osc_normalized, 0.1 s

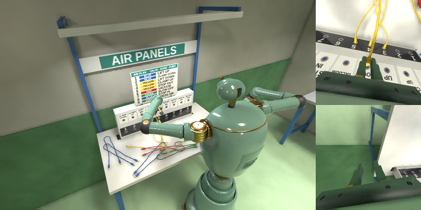R 327 -496 208, 41 12 -91, -26 97 1, 31. L 571 305 246, 43 -3 -90, 4 100 -1, 13. Base. Camera -470 731 1079, 76 -34 -55, -43 -90 -4

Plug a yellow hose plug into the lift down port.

[0.000, 0.000, 0.000, 0.000, 0.000, 0.000, 0.43, 0.041, 0.004, 0.003, 0.000, 0.001, 0.016, 0.99, 0.000, 0.000, 0.000]
